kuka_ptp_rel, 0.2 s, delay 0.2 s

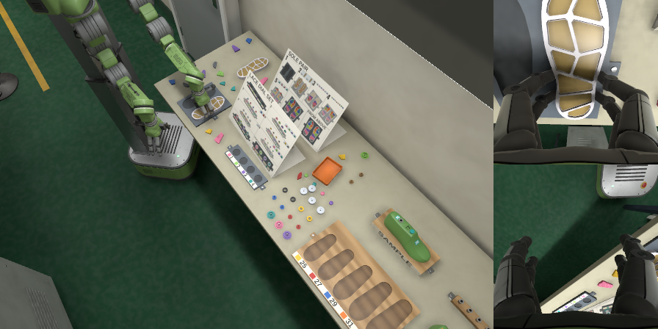R joints 45 -30 63 77 55 -142 -79, 321 -435 130, 0 0 -100, 0 100 0, 126, tips 18 -74 147, 18 74 147, -18 74 147, -18 -74 147. L joints -44 24 28 31 149 100 -31, 454 -169 26, 0 0 -100, 70 -71 0, 57, tips 18 37 147, 18 -36 146, -18 -38 146, -18 37 146. Torso joints 844. Base. Camera 996 -1274 1593, -15 46 -88, 98 17 -8

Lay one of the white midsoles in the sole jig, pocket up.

L: PTP_REL {A1 -0.01, A2 -0.05, A3 0.05, A4 0.03, A5 -0.02, A6 0.03, A7 0.00}
L: GRIP(66.2)
L: SET_thumb({thumb_x 0.0, thumb_y 4.4, thumb_z 0.1})
L: SET_index({index_x 0.0, index_y -5.0, index_z 0.2})
L: SET_middle({middle_x 0.0, middle_y -4.5, middle_z 0.2})
L: SET_ring({ring_x 0.0, ring_y 4.5, ring_z 0.1})
